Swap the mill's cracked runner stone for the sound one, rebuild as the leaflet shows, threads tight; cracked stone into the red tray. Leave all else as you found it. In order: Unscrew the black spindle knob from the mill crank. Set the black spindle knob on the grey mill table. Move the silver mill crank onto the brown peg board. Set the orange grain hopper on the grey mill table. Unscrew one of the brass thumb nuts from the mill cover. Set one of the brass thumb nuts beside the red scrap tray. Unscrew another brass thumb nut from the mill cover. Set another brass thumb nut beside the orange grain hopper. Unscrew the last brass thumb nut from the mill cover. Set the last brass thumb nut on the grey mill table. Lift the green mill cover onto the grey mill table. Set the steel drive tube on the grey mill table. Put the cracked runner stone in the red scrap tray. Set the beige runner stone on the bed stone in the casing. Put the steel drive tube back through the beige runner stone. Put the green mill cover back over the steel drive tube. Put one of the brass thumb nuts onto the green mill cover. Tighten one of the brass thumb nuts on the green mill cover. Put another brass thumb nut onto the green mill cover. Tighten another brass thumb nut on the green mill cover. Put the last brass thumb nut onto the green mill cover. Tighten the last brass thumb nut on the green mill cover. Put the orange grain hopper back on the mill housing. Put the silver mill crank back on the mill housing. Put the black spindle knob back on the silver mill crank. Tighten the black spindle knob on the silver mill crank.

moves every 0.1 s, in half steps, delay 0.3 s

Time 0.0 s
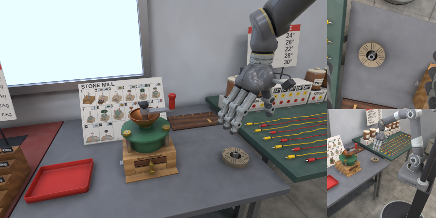C527 R572574374500600500408500462152t500408676i530590678m500590678r470590678e577455289

hold
R493494495
R480486485
R463474471497500500500
R447464458496500498500
R434456451495500497500
R427450446493500498500
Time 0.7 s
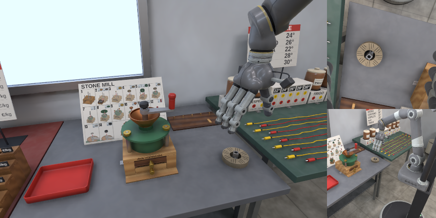C527 R567571371500600499408500462152t500408676i530590678m500590678r470590678e576454285

R426450444493500498500
R428450443493500498500
R425450443493500498500
R425448443493500498500
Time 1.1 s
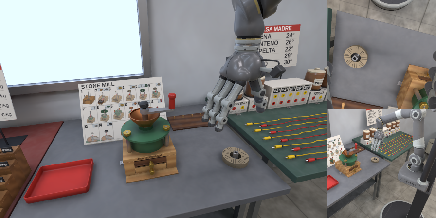C527 R552560359502600496408501462152t500408676i530590678m500590678r470590678e574451275

R425448443493500498500
R426450444493500498500
R426450444492500499500
R426450444492500499500
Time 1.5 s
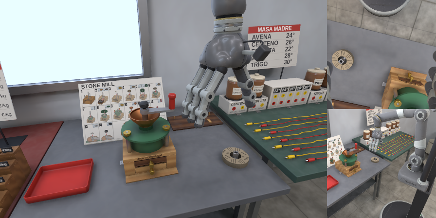C527 R538550348504600493408501462152t500408676i530590678m500590678r470590678e574450268

R424448445493500498500
R426450444494500499500
R425450443494498499500
R425450443493498498500
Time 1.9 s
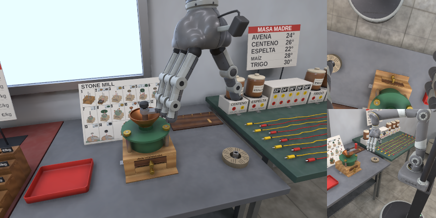C527 R520538333506599488408501462152t500408676i530590678m500590678r470590678e572449263

R426450444493500498500
R427450446493500498500
R426450444493500498500
R425450443493500498500
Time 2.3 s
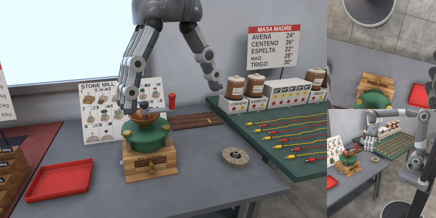C527 R503526321507599484408501461152t500408676i530590678m500590678r470590678e570449264

R429452445494500499500
R433456449494500499500
R446464459494500499500
R462474472
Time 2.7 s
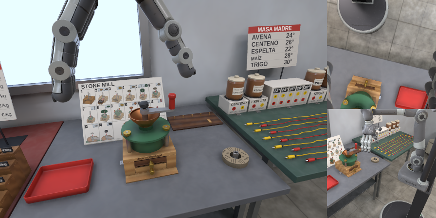C527 R487515308509598481408501461152t500408676i530590678m500590678r470590678e564451268

R479486484497500500500
hold
R500500500498500501500
hold
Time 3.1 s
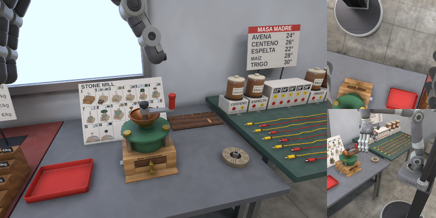C527 R478509301510597478408501461152t500408676i530590678m500590678r470590678e559452271

hold
B500500494
B500500480
R503500503 B500500463
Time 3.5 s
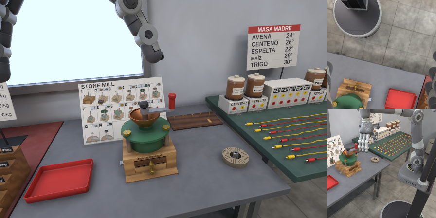C527 R478509301509597478408500461152t500408676i530590678m500590678r470590678e559452271

B500500449
R503500503 B500500442
B500500443
B500500452
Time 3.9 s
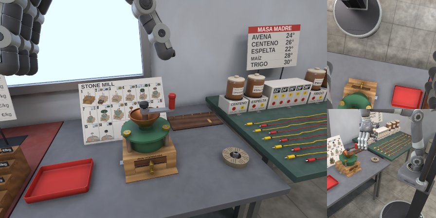C527 R485509311507597477404500471152t500408676i530590678m500590678r470590678e562452274

B500500466
B501500484
R497500497 B507500497
B521500503
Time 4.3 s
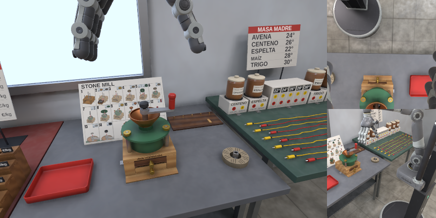C527 R497509326503597476401500485152t500408676i530590678m500590678r470590678e568452277

R498500504 B536500503
B547500502
B554500502
B555500503
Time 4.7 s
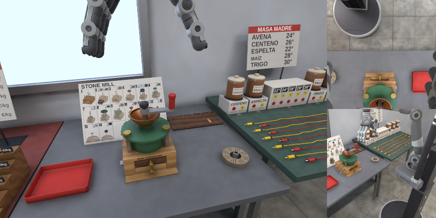C527 R496509331503597477401500485152t500408676i530590678m500590678r470590678e567452281

R500500500 B551500503
B542500502
B529500502
B514500501
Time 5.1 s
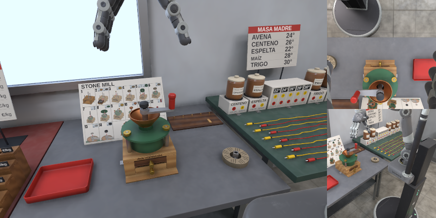C527 R491509357504597476401500485152t500408676i530590678m500590678r470590678e563452309

hold
hold
hold
hold
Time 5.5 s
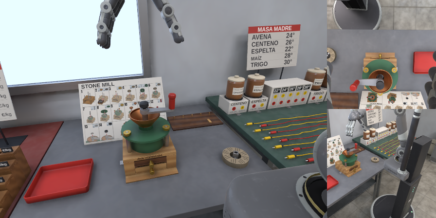C527 R490509364504597476401500484152t500408676i530590678m500590678r470590678e561452316

R499508506500516500500t500506500i500494500m500494500r500494500
R499516511503536500500t500512500i500488500m500488500r500488500
R499528524506558501500i500489500m500489500r500489500
R497538531507574499500t500510499i500490499m500490499r500490499
